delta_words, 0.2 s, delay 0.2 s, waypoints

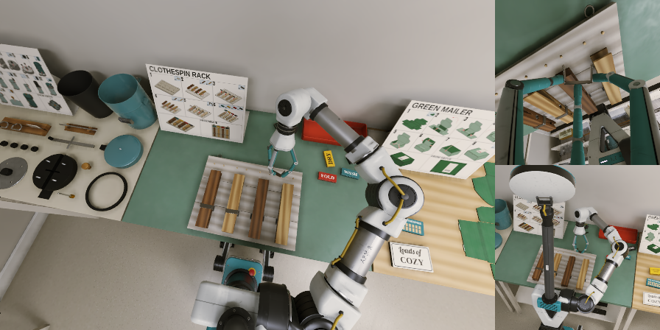R 102 700 232, -9 90 -42, 36 -37 -86, 35, tips 0 -32 199, 31 17 199, 4 -1 195. Base. Camera 1633, 0 93 36, 100 0 0

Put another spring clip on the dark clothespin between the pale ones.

R left 50 near 130 tipnear 12 ccw 19 tipleft 15 close 16t500510498i487487496m502499499 B500499500
